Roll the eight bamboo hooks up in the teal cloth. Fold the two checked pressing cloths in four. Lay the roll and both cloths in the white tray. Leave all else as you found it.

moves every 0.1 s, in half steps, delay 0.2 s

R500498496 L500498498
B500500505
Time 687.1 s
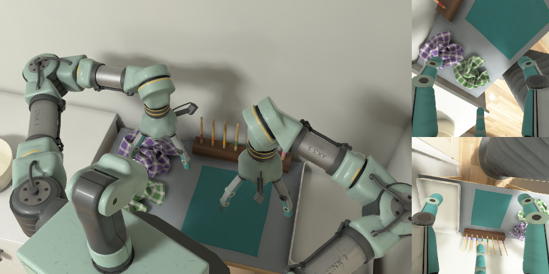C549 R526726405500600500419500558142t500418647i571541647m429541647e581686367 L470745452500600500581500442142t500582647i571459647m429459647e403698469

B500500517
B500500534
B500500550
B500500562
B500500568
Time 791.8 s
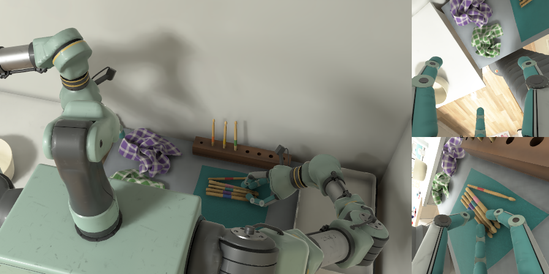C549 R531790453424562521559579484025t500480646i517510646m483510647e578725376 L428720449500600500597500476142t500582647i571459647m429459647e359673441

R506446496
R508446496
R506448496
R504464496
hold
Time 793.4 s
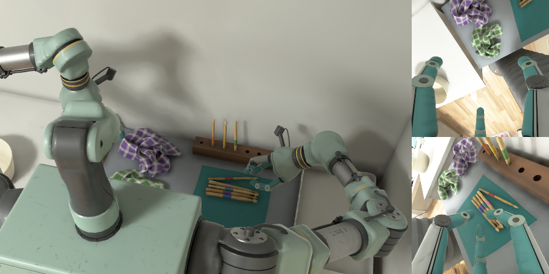C549 R531772455430570516571571499025t500480646i517510646m483510647e584713378 L428720449500600500597500476142t500582647i571459647m429459647e359673441

R489460520517472473500
R487462519517472473500
R489462520517472473500
R487464519517472473500
R489466520515472473500m501499500
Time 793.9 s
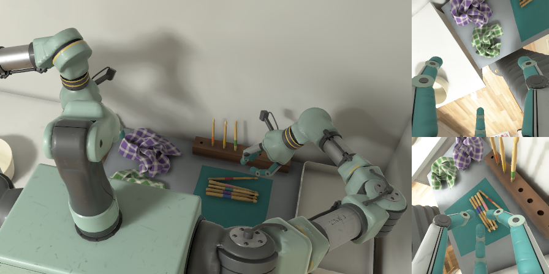C549 R529765459443581512581554522025t500480646i517510646m483510647e583706385 L428720449500600500597500476142t500582647i571459647m429459647e359673441

R487470519515472473500i499500500m500499500
R489470522517472471500
R487474521517472471500
R489476522517472471500
R489480522517472473500m500501500
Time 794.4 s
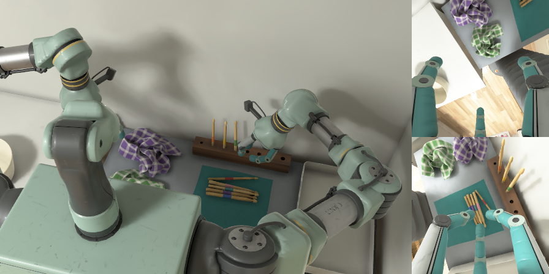C549 R527759464459590512583532546024t500480646i517510646m483509646e580700392 L428720449500600500597500476142t500582647i571459647m429459647e359673441

R489482522517472473500
R487486521515472473500
R487486525515474473500
R487488529515474475500
R487490531515474475500
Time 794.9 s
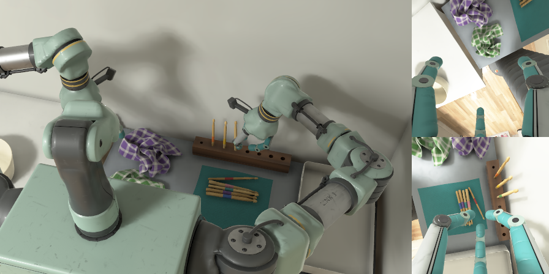C549 R525756469474595516576509564024t500480646i517510646m483510647e576697398 L428720449500600500597500476142t500582647i571459647m429459647e359673441

R488490534515474475500
R486490535515474475500
R486490535515474475500
R486490535515476475500
R488490536517476475500
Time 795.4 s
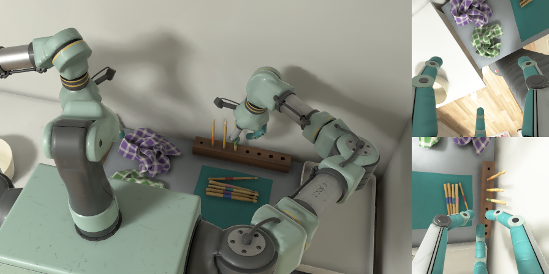C549 R523755476487597522564491576024t500480646i517510646m483510647e570695404 L428720449500600500597500476142t500582647i571459647m429459647e359673441

R488492536517474475500
R489492532517474475500
R491494530515474473500
R491494524515474473500
R493496520515474473500
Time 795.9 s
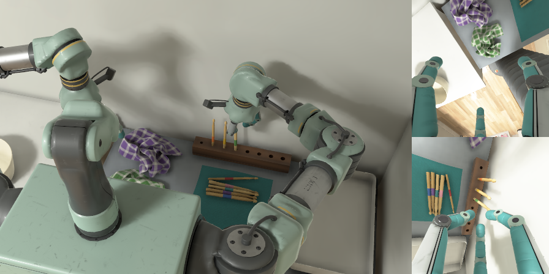C549 R521753484499595532546472584024t500480646i517510646m483510647e564695409 L428720449500600500597500476142t500582647i571459647m429459647e359673441

R493496514515474475500
R496496510515476477500
R498500504511482482500
R500504500
R500512498
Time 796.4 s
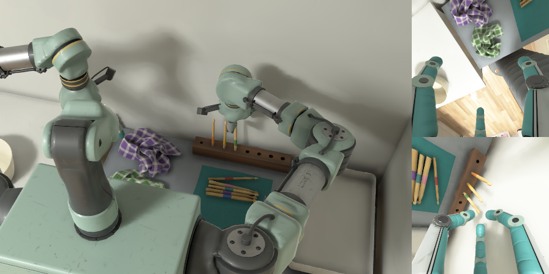C549 R520753488510590542524457587024t500480646i517510646m483510647e561695410 L428720449500600500597500476142t500582647i571459647m429459647e359673441

R502518498
R502522498
R502524498
R500524498
R500524496
